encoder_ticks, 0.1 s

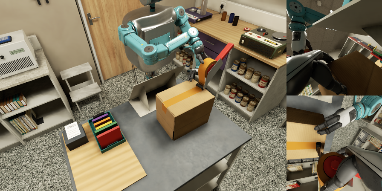R joints 87 9 -78 94 32 -95 -54, 576 -39 355, 86 -49 -16, 18 56 -81, 96, tips 13 -11 123, 21 108 121, 3 108 126. L joints 31 21 -48 86 -32 24 64, 491 -53 194, 43 -79 -44, -13 43 -89, 87, tips 15 1 125, 20 -101 124, 4 -100 125. Torso joints 413. Base. Camera 1078 -793 972, -62 38 -69, 58 81 -7
3037,2152,1161,3118,2410,965,1429,96,13,-11,123,21,108,121,3,108,126,2401,2286,1498,3029,1682,2323,2772,87,15,1,125,20,-101,124,4,-100,125,413,0,0,2048

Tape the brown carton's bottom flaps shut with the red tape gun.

3029,2159,1164,3124,2408,979,1438,88,23,20,126,16,90,125,5,81,127,2406,2285,1490,3023,1680,2320,2776,72,15,-4,126,21,-92,126,4,-95,125,413,0,0,2048
